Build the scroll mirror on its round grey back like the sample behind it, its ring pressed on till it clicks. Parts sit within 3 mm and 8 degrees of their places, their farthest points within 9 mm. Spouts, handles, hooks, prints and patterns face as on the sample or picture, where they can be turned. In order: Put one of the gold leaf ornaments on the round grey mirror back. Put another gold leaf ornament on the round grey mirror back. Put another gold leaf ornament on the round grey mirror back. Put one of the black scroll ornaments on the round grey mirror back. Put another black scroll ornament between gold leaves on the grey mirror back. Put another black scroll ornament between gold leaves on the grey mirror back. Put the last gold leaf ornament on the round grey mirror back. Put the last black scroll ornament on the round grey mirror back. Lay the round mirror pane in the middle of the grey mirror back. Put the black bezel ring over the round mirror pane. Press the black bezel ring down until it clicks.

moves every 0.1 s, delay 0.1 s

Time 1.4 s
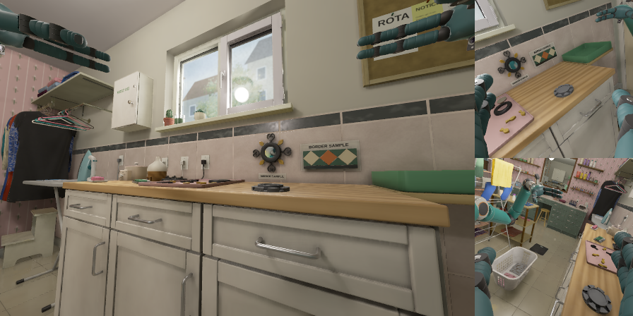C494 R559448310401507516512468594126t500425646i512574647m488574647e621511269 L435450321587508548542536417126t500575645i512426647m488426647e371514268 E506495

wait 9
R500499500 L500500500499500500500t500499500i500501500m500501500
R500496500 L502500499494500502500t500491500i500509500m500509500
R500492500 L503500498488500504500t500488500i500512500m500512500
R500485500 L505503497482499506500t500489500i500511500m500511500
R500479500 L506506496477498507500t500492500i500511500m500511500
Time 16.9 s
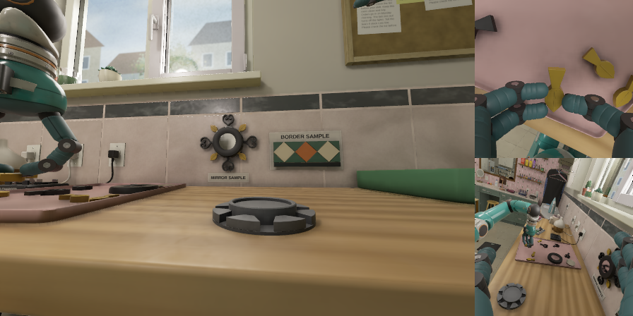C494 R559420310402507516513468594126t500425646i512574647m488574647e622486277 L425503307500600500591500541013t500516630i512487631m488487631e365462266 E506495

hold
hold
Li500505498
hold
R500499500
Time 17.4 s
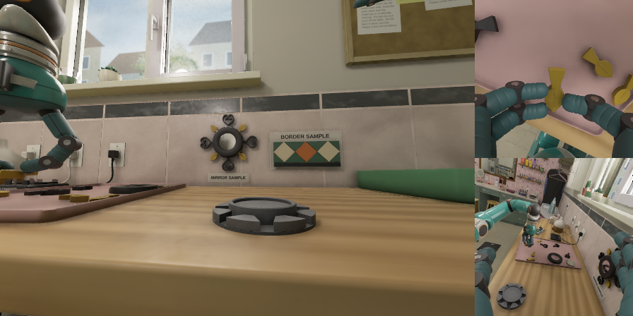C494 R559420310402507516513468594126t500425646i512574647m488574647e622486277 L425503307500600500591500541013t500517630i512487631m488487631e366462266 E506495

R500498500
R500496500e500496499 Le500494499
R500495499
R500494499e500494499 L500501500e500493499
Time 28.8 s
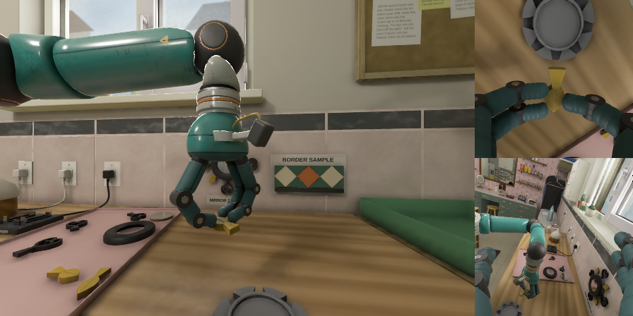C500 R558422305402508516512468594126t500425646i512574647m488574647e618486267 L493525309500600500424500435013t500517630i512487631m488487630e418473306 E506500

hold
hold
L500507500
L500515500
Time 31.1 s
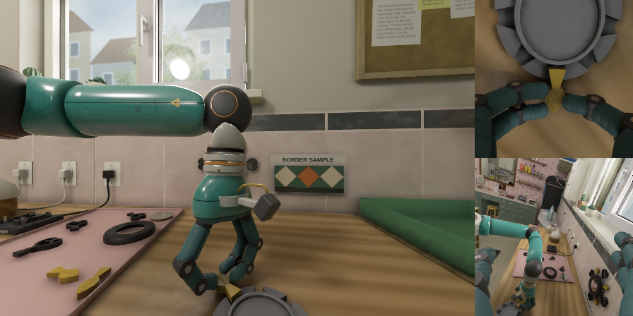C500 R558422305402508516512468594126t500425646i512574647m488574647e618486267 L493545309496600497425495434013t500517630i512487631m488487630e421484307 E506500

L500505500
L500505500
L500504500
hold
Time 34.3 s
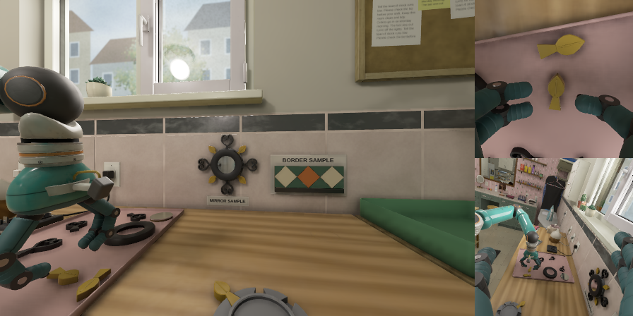C500 R558422305401508516512468594126t500425646i512574647m488574647e618486267 L437541314500599511476511404041t500529630i512471631m488471631e372469273 E506500

L501511500491500500500m500505500
L501511500495500500500i500505500m500505500
L501510500i500505500m500505500
L500507500t500498500i500505500m500505500
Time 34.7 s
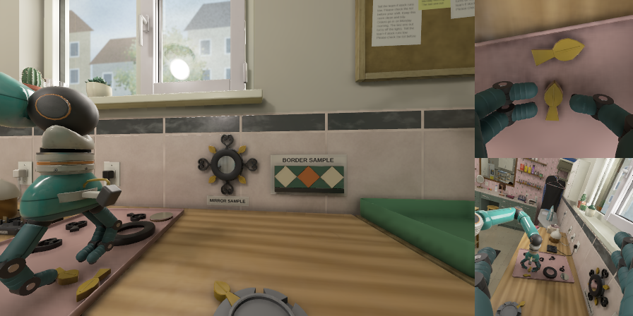C500 R558422305402508516512468594126t500425646i512574647m488574647e618486267 L437546314500600500476500403028t500524630i512479630m488478631e374473276 E506500

Lt500497500i500505500m500505500
Lt500496500i500505500m500505500
L500500500t500496500i500505500m500505500
Lt500496500i500505500m500505500
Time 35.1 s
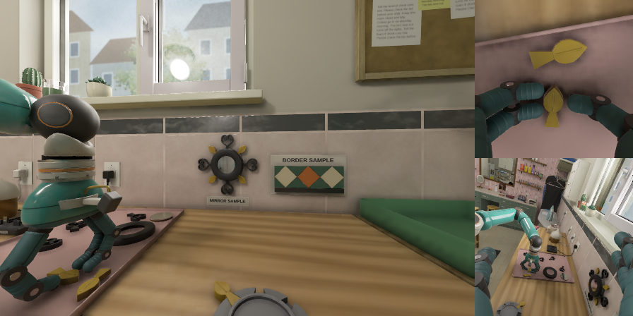C500 R558422305402508516512468594126t500425646i512574647m488574647e618486267 L437547314500600500476500403020t500520630i512484630m488484631e374473276 E506500

Lt500496500i500505500m500505500
Lt500501500i500505500m500501500
Li500505500m500500499
Lt500501499i500502500m500500499
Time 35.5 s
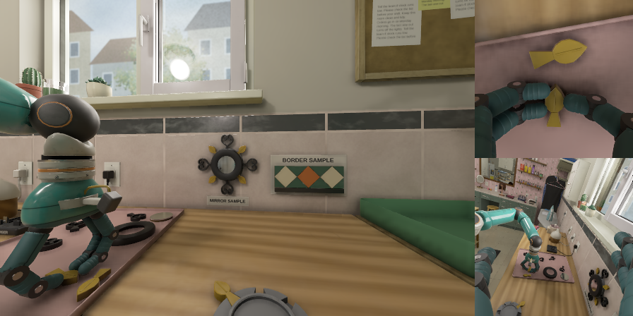C500 R558422305402508516512468594126t500425646i512574647m488574647e618486267 L437547314500600500476500403015t500519630i512490631m488486631e374473276 E506500

Lt500496498i500500499m500502499
Lt500494498i500501499m500504499
Lt500496499i500500499m500503499
L500499500i500501499
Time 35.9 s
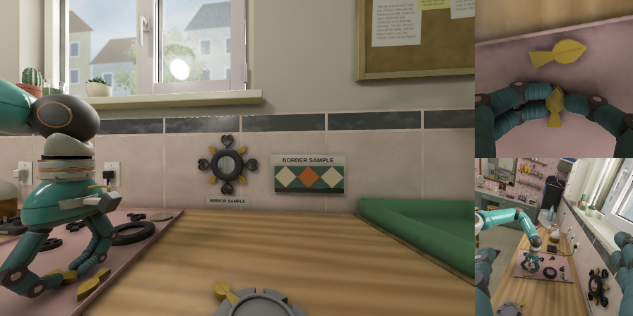C500 R558422305402508516512468594126t500425646i512574647m488574647e618486267 L437547314500600500476500403013t500518629i512490631m488486631e374473276 E506500

L500494500t500497499i500502499
L502486500m500504498
L509477500502497500500t500496499i500503499m500505498
L519473501506493499500
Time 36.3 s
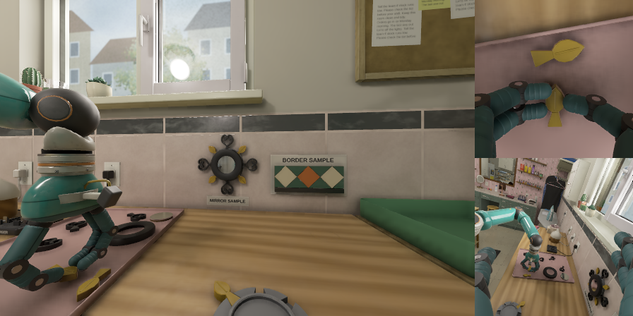C500 R558422305401508516512468594126t500425646i512574647m488574647e618486267 L439541314500600502478502402013t500518630i512490630m488487631e374471276 E506500

L535477505511489497500t500495498
L547484509515486495500
L553490512516484492500
L554494514513483490500e529511530
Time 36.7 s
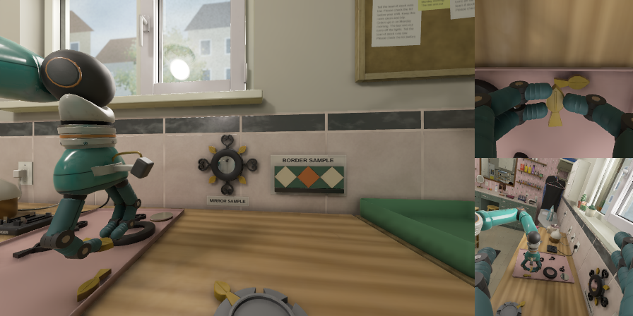C500 R558422305402508516512468594126t500425646i512574647m488574647e618486267 L455534317504598520495520402012t500518630i512490631m488487631e382473285 E506500

L555497511506482489500e536512532
L555499506500482489500e541513531
L556500499497482489500i500503498m500506497
L555500491495482490500t500494497i500504498
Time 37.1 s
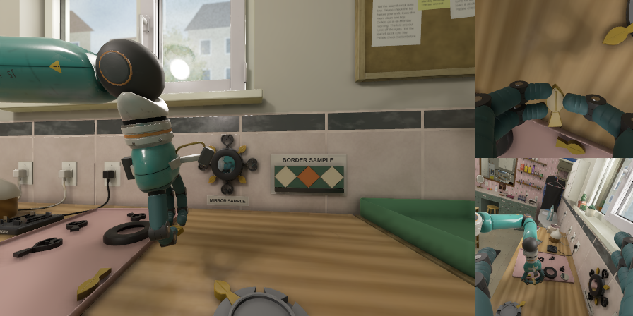C500 R558422305402508516512468594126t500425646i512574647m488574647e618486267 L482532321513595529529524407012t500518630i512490631m488487631e400478299 E506500

L554502483490482494500
L552503479486483498500
L548505479484485503500
L545507480484487506500
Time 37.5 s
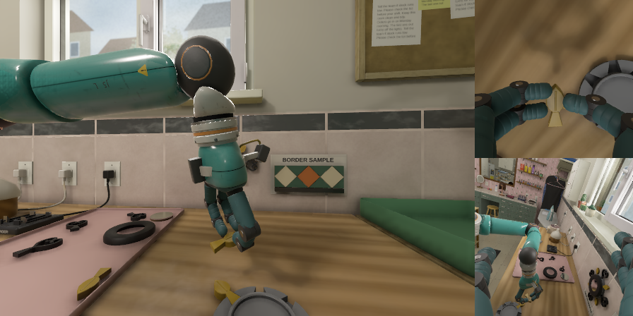C500 R558422305402508516512468594126t500425646i512574647m488574647e618486267 L503533313512598517550509414012t500518630i512490631m488487631e425482308 E506500

L538511485487489506500t500495497i500503498
L529514491492492505500i500502499m500505498
L517516495496495503500
L508515498498497501500
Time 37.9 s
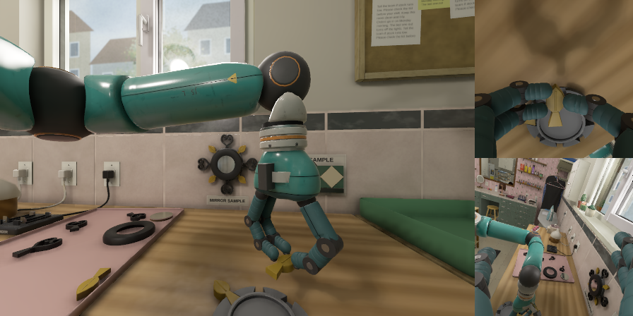C500 R558422305402508516512468594126t500425646i512574647m488574647e618486267 L518539307501600501563500422012t500518630i512490631m488487631e443486309 E506500

L502510500499498500500t500496498
hold
hold
hold
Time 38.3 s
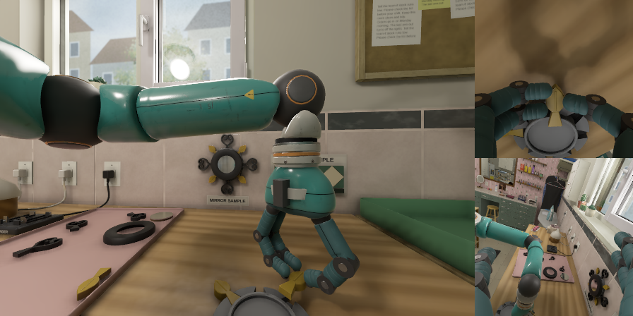C500 R558422305402508516512468594126t500425646i512574647m488574647e618486267 L519542307501600500564500423012t500518630i512490631m488487631e443487309 E506500

L500501501501501500500
L501503501501503500500
L501504501501504500500
L501505501501503500500
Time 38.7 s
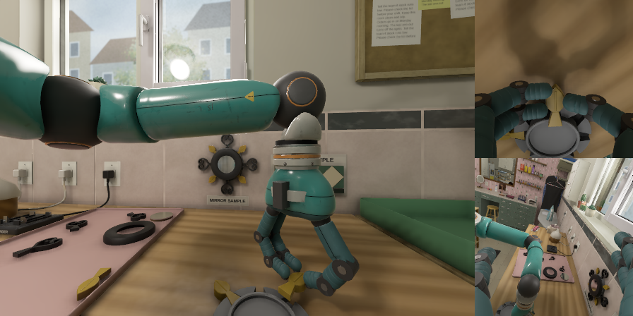C500 R558422305402508516512468594126t500425646i512574647m488574647e618486267 L519543307500600502561501421012t500518630i512490631m488487631e443487309 E506500

L500505501500502499500
L500506500
L500505500
L500505500
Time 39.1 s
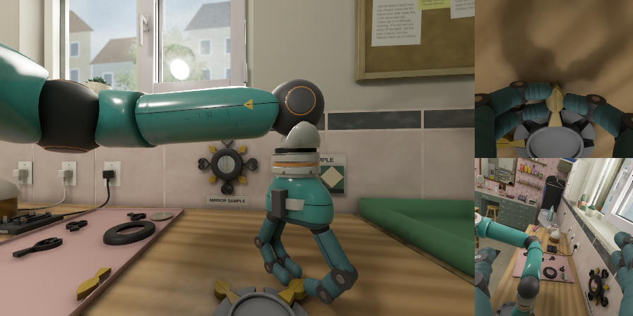C500 R558422305402508516512468594126t500425646i512574647m488574647e618486267 L519545307501600501560500420012t500518630i512490631m488487631e443489308 E506500

L500506500
L500506500
L500504500
hold
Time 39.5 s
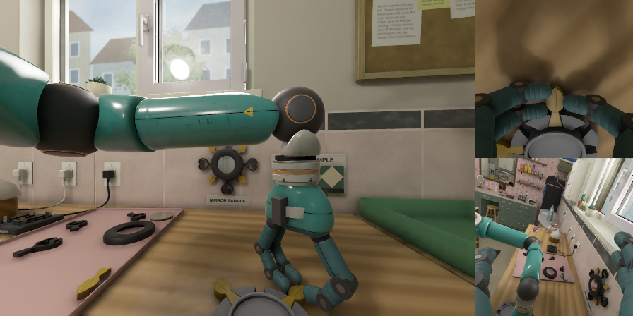C500 R558422305402508516512468594126t500425646i512574647m488574647e618486267 L519547308501600501560500420012t500517630i512490631m488487631e443490308 E506500

L500500500t500495498i500503498m500506496
Lm500507496
hold
hold
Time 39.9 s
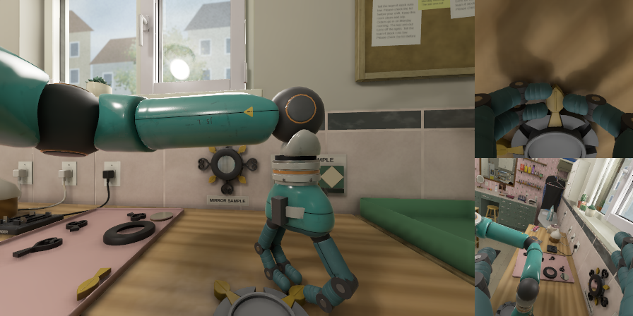C500 R558422305402508516512468594126t500425646i512574647m488574647e618486267 L519547308501600501560500420012t500518630i512490630m488487631e443490308 E506500

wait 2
L500500500t500496498m500505497
Lt500498499i500501499m500502499
L500499500t500501500i500499500m500499500
Lt500502500i500498500m500498500
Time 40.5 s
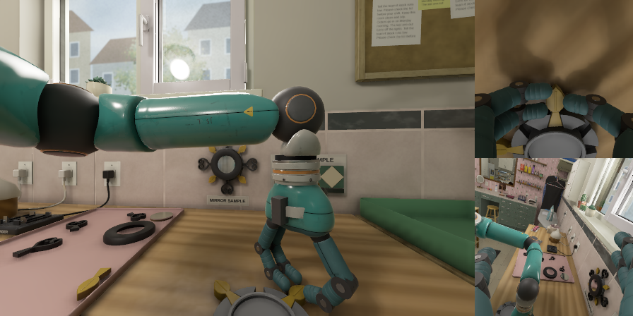C500 R558422305401508516512468594126t500425646i512574647m488574647e618486267 L519547308501600501560500420012t500518630i512490630m488487631e443490308 E506500

Lt500504500i500496500m500496500
L500499500t500509500i500487500m500491500
L500493500t500512500i500483500m500486500
L498486500501499500500t500508500m500489500
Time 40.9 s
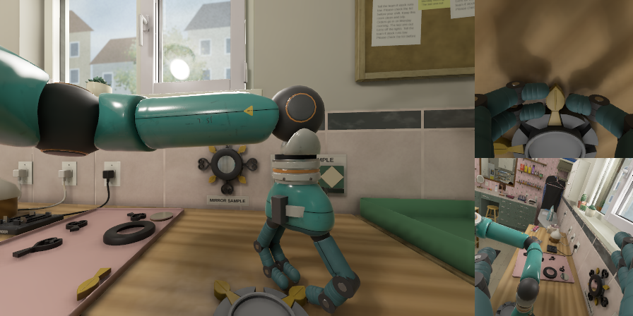C500 R558422305402508516512468594126t500425646i512574647m488574647e618486267 L519546308501600501560500420026t500524630i512482630m488481631e443489308 E506500

L490477501503496498500
L480472503506492495500
L465477510511487491500t500500499
L453485517515482488500
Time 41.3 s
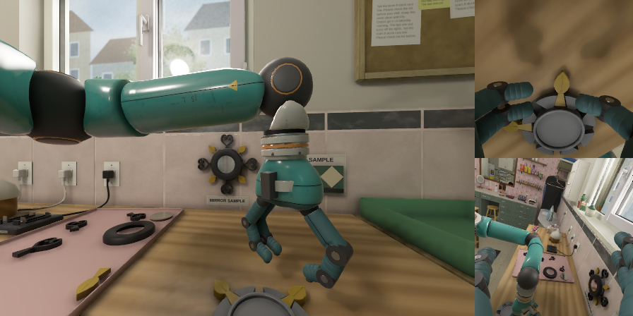C500 R558422305401507516512468594126t500425646i512574647m488574647e618486267 L513536309507599509567502426042t500530630i512472630m488472631e430484309 E506500

L446492520513480490500
L446495520508479493500
L445497514503477496500
L444499505499477498500
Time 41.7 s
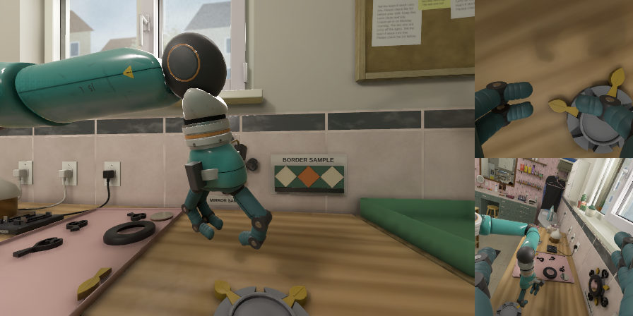C500 R558422305401507516512468594126t500425646i512574647m488574647e618486267 L490533318514595528587502451042t500530629i512471630m488472631e404483301 E506500

L445501494496478499500
L445502486492478500500
L450503482489480502500
L455505481486482503500
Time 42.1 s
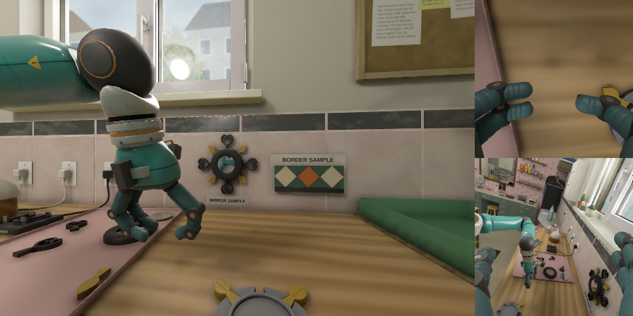C500 R558422305401507516512468594126t500425646i512574647m488574647e618486267 L465533314507597524598498483042t500530629i512471630m488472631e386479289 E506500

L463509485488486503500e478490479
L470512491492490502500
L481514496496493501500
L490514499499496500500
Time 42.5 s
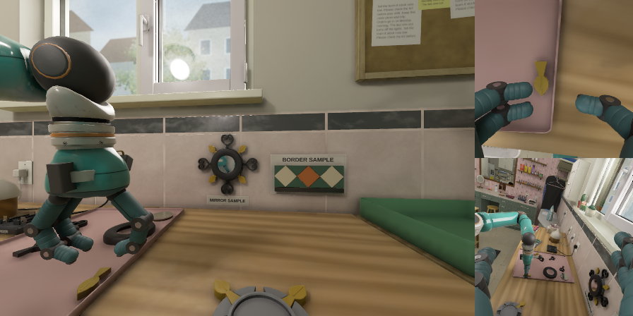C500 R558422305401507516512468594126t500425646i512574647m488574647e618486267 L450537308500599510600500502042t500530629i512471630m488472631e378476281 E506500

L496509500500498500500
hold
hold
L499502501498500502500
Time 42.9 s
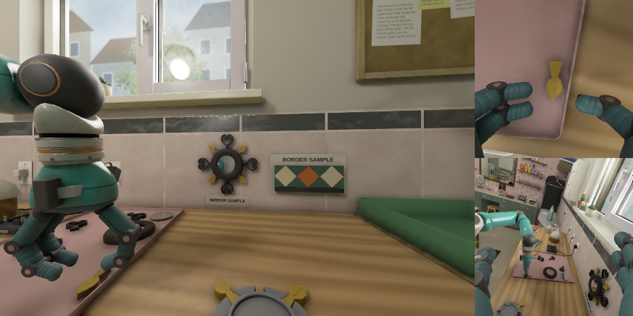C500 R558422305402508516512468594126t500425646i512574647m488574647e618486267 L448540308500600510600499505042t500530629i512471630m488472631e377477280 E506500

L497504502496500505500
L495506504494500507500
L494507504493500507500
L496508502495500505500
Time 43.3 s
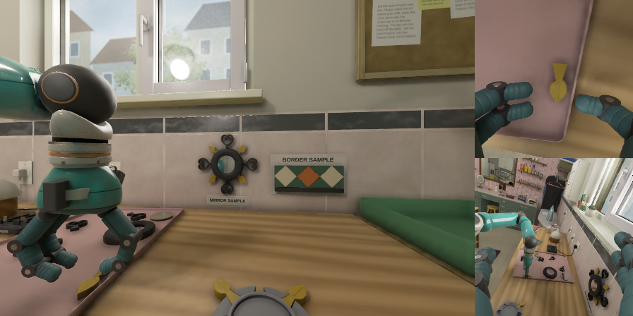C500 R558422305402508516512468594126t500425646i512574647m488574647e618486267 L446542309492600503600507505042t500530629i512471630m488472631e380479284 E506500

L498508501
L499506500500500501500
L500504500
L499502500
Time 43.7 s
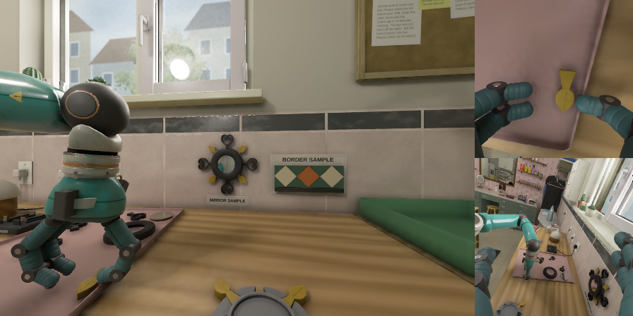C500 R558421305402508516512468594126t500425646i512574647m488574647e618486267 L445545309489599500599511505041t500530629i512471630m488472631e381481285 E506500

L497502500t500500501
L494502499
L493502499
L492502499t500500502
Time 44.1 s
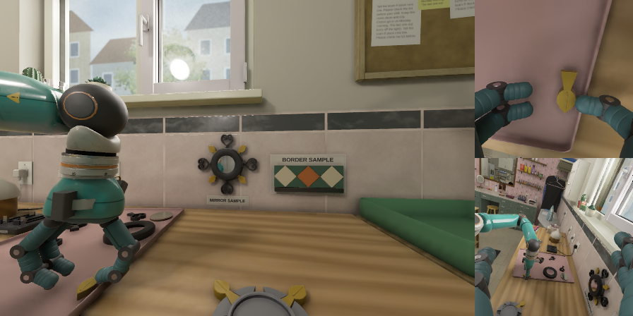C500 R558422305402507516512468594126t500425646i512574647m488574647e618486267 L444545309489599500599511505041t500529629i512471630m488472631e380480284 E506500

L492502500
L493502500
L493502499
L494503499t500501502
